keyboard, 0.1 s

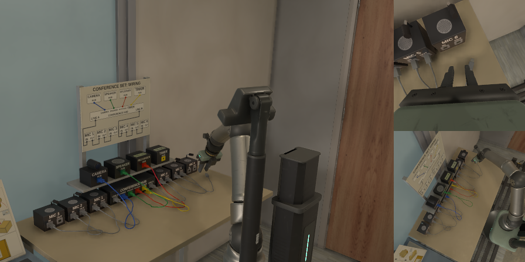R 60 756 1920, -26 86 43, 86 0 52, 26. Base. Camera 806, 1 28 96, 100 -4 0

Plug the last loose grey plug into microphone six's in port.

> d8 r1 w4 e1
